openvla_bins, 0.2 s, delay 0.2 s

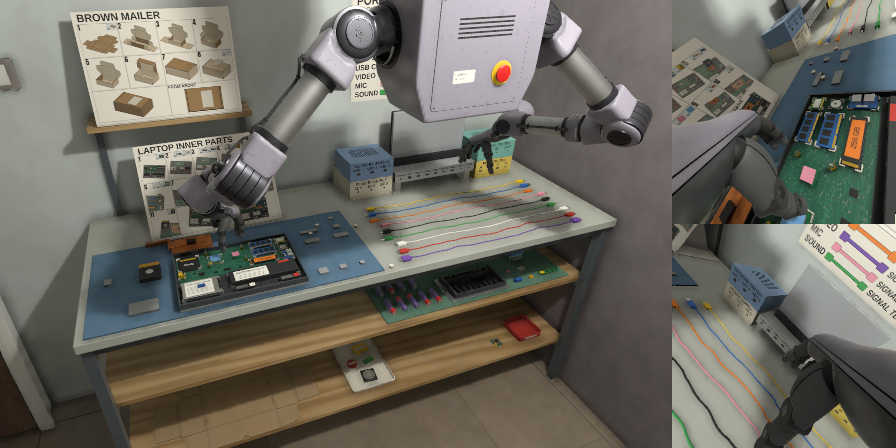R 470 -199 1577, -1 86 52, -59 -42 69, 96, tips 15 -12 123, 26 105 124, 5 106 125, -16 106 122, -40 102 103. L -304 48 1370, 2 88 47, -31 45 -83, 74, tips 15 -4 124, 25 -91 126, 5 -95 126, -11 -40 66, -27 -38 59. Base. Camera 814, 0 -86 -52

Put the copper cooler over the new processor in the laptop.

128 128 128 128 128 128 255 128 128 128 128 128 128 128 128 128 128 128 128 128 128 128 99 122 138 129 103 115 110 128 122 128 128 134 128 128 133 128 128 128 128 128 128 128 128 128 128
